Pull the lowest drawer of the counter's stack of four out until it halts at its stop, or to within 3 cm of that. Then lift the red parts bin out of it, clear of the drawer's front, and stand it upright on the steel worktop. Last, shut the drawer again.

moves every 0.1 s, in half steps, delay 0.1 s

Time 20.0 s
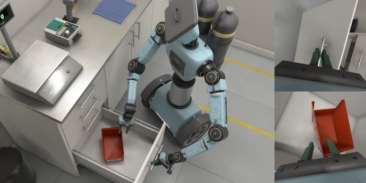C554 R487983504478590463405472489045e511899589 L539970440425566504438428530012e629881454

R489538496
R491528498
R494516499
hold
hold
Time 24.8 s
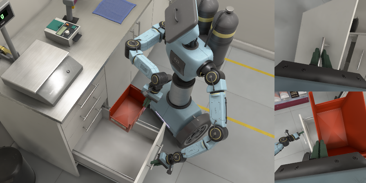C554 R521861485469593479416484552003e503823561 L539970440425566505438428530012e629880454

R475402576500482498500e459430577
R474406580498482499500e465430586
R474408582498486500500e472436591
R475410586498490500500e479440593
R478410589498494499500e485444594
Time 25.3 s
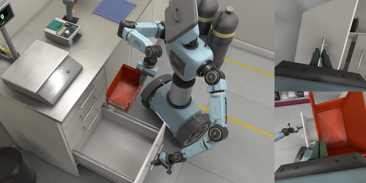C554 R515833509475593473409486539003e493804582 L539970440425566505438428530012e629880454

R480410591497500497500e496444596
R477416594497510497500e507440601
R469422596500516498500e511448600
R453430597500520498500e512462602
R437442593497520497500e511476600
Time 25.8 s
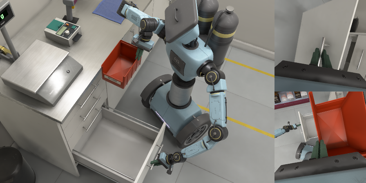C554 R509812532477593473411491544003e492789609 L539970440425566505438428530012e629880454

R420454587497516497500e506494595
R410464581500510498500e503504582
R402472574500506498500e500510572
R399476571e493520559
R402486566498502500500e495520550
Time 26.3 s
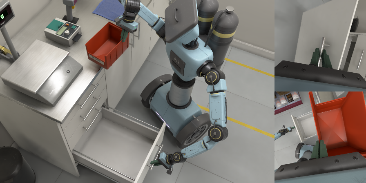C554 R488801555478594474417496555003e494788633 L539970440425566505438428530012e629880454

R407496559498500500500e498518546
R419506550498498500500e496520534
R435514538e493522524
R453520525
R467526518500500502500
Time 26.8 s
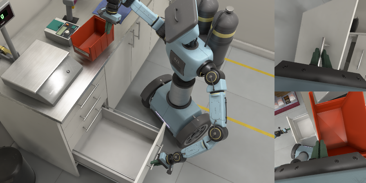C554 R464802571479594473416498555003e492794643 L539970440425567505438428530012e629880454

R482526510
R493522504
R498512500
hold
hold
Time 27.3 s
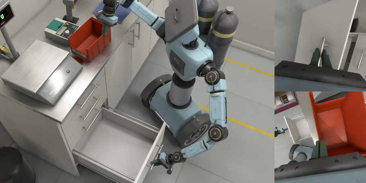C554 R460808574479594473416498555003e490798647 L539971440426567505438428530012e629880454

hold
R500500498
R500504498
R500508500
R500508500
R500508500
R500510500
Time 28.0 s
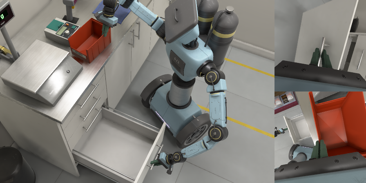C554 R460809573479594473417498555003e490799647 L539971440426567505438428530012e629880454

R500510500
R500512500
R500498500500500502500 L500500500500500500500
hold
hold
